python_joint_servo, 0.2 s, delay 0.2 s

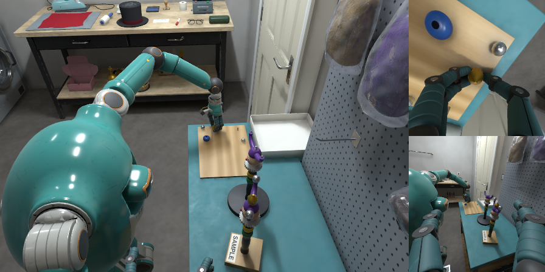R joints 15 45 61 127 -43 89 -120, 266 -306 410, 32 95 -7, 94 -31 13, 126, tips 0 -75 146, 12 74 147, -12 74 147. L joints 74 92 -90 80 -74 58 116, 429 560 23, 0 0 -100, -42 91 0, 18, tips 0 18 144, 12 -18 145, -12 -16 145. Torso joints 457. Base. Camera 323 -564 934, 4 76 -65, 100 -6 -1
right.servo_j([0.264, 0.792, 1.069, 2.212, -0.747, 1.558, -2.099])
right.gripper.move(0.126)
right.move_thumb(0.000, -0.075, 0.146)
right.move_index(0.012, 0.074, 0.147)
right.move_middle(-0.012, 0.074, 0.147)
left.servo_j([1.287, 1.598, -1.573, 1.402, -1.291, 1.006, 2.021])
left.gripper.move(0.018)
left.move_thumb(0.000, 0.018, 0.144)
left.move_index(0.012, -0.018, 0.145)
left.move_middle(-0.012, -0.016, 0.145)
torso.move(0.457)
base.move(0.000, 0.000, 0.000)

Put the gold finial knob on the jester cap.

right.servo_j([0.264, 0.791, 1.071, 2.212, -0.746, 1.559, -2.099])
left.servo_j([1.310, 1.628, -1.561, 1.429, -1.295, 1.040, 2.029])
left.gripper.move(0.003)
left.move_thumb(0.000, 0.012, 0.142)
left.move_index(0.012, -0.011, 0.144)
left.move_middle(-0.012, -0.013, 0.145)
